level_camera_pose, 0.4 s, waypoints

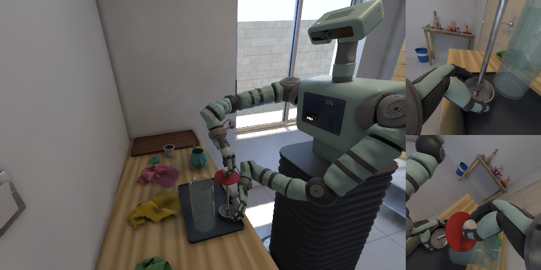R 67 371 547, 1 100 2, 31 1 -95, 21, tips 13 22 105, 18 55 106, 3 57 105. L 68 567 548, -77 58 -28, -34 0 94, 63, tips 13 -3 105, 17 -78 105, 3 -79 105. Base. Camera 592, -2 39 92, 100 6 0
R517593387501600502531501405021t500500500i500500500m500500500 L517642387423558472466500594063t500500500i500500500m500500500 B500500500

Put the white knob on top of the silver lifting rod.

R517593386502600499443500418007t501516496i499491498m500493498 L517642387423558472466500594049t501475498i499513500m500510499
